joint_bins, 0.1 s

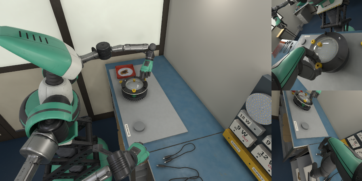R joints 100 116 -75 126 120 -68 -36, 361 -381 955, 1 0 -100, 71 70 1, 30, tips 16 16 107, 16 78 107, 6 43 74, -10 40 66, -21 39 60. L joints 108 27 -96 44 130 -105 -110, 590 198 908, 1 0 -100, 65 76 0, 17, tips 16 -32 124, 24 -63 126, 6 -66 125, -10 -43 56, -22 -42 51. Torso joints 167. Base. Camera 295 -664 1605, 19 72 -67, 96 -27 -1

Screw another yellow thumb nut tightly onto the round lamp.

128 128 128 128 128 128 128 79 128 128 128 128 128 128 128 128 128 128 128 128 128 128 128 128 126 128 126 126 125 123 6 128 128 128 128 128 128 128 128 128 128 128 128 128 128 128 128 128 128 128
